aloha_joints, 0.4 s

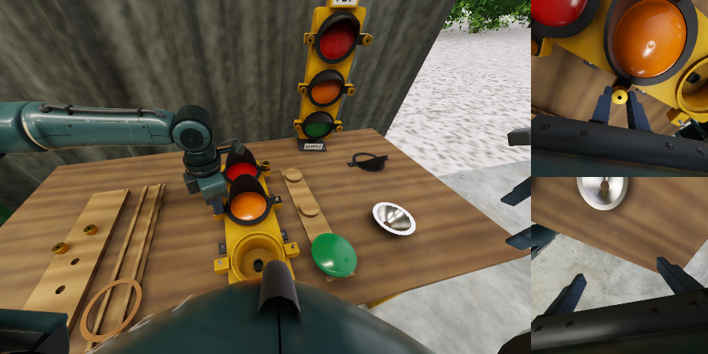R joints 133 95 -115 115 -85 107 -30, 321 -449 1022, 0 1 -100, 79 -61 -1, 110. L joints 100 43 -100 120 95 -84 -161, 376 141 949, -1 1 -100, -84 -54 0, 23. Torso joints 375. Base. Head 3 44. Camera 111 4 1307, 72 4 -69, 5 -100 0
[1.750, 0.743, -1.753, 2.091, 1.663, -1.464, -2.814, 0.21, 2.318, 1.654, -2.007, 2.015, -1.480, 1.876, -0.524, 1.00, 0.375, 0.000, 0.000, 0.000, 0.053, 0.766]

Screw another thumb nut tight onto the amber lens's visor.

[1.750, 0.748, -1.749, 2.090, 1.666, -1.461, -2.694, 0.35, 2.318, 1.654, -2.007, 2.015, -1.480, 1.876, -0.524, 1.00, 0.375, 0.000, 0.000, 0.000, 0.053, 0.765]
